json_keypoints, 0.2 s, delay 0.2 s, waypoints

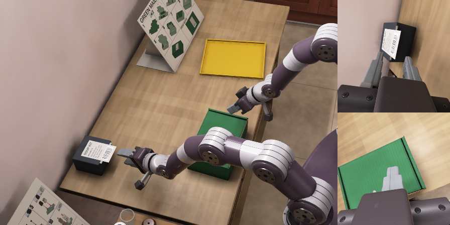R 489 -108 167, 61 12 -78, 4 -99 -12, 0. L 717 250 115, 92 3 -39, -39 -13 -91, 40. Base. Camera -90 920 1489, 43 -50 -75, -81 -59 -7
{"right": {"points": [415.1, -121.6, 260.5, 488.3, -97.8, 167.9, 489.0, -117.7, 165.6]}, "left": {"points": [606.8, 246.4, 161.6, 705.6, 245.8, 87.2, 728.8, 253.7, 142.0]}, "base": [0.0, 0.0, 0.000]}

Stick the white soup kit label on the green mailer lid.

{"right": {"points": [413.2, -126.8, 260.8, 486.5, -102.7, 168.4, 487.3, -122.5, 166.0]}, "left": {"points": [605.1, 241.9, 164.2, 703.9, 241.2, 89.8, 727.0, 249.2, 144.6]}, "base": [2.6, 7.8, -0.013]}
